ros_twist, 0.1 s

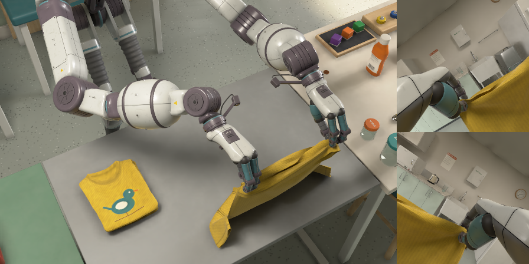R 1060 -65 309, 48 -2 -88, 88 -2 48, 0, tips 22 52 152, 29 71 154, 5 69 154. L 1068 224 307, 48 -1 -88, -88 4 -48, 0, tips 21 -50 152, 30 -70 154, 6 -68 153. Base. Camera 1600 -558 1432, -53 33 -78, 53 85 -1

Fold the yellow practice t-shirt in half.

right_twist: {linear: {x: 0.041, y: 0.001, z: 0.139}, angular: {x: -0.02, y: -0.26, z: -0.01}}
right_gripper: {position: 0.000}
right_thumb: {thumb_x: 0.000, thumb_y: 0.000, thumb_z: 0.000}
right_index: {index_x: 0.000, index_y: 0.000, index_z: 0.000}
right_middle: {middle_x: 0.000, middle_y: 0.000, middle_z: 0.000}
left_twist: {linear: {x: 0.036, y: 0.000, z: 0.138}, angular: {x: -0.01, y: -0.25, z: 0.00}}
left_gripper: {position: 0.000}
left_thumb: {thumb_x: 0.000, thumb_y: 0.000, thumb_z: 0.000}
left_index: {index_x: 0.000, index_y: 0.000, index_z: 0.000}
left_middle: {middle_x: 0.000, middle_y: 0.000, middle_z: 0.000}
cmd_vel: {linear: {x: 0.000, y: 0.000}, angular: {z: 0.00}}
